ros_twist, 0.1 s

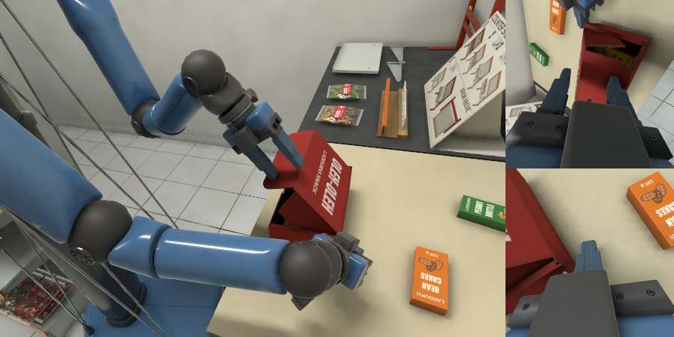R 665 -149 44, 46 57 -68, 78 -63 0, 0. L 531 -61 204, 57 -14 -81, -79 20 -58, 54. Camera 557 -510 573, -15 76 -63, 99 9 -12

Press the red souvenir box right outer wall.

right_twist: {linear: {x: -0.055, y: 0.035, z: -0.008}, angular: {x: 0.00, y: 0.00, z: 0.00}}
right_gripper: {position: 0.000}
left_twist: {linear: {x: 0.000, y: 0.001, z: 0.000}, angular: {x: 0.00, y: 0.00, z: 0.00}}
left_gripper: {position: 0.054}
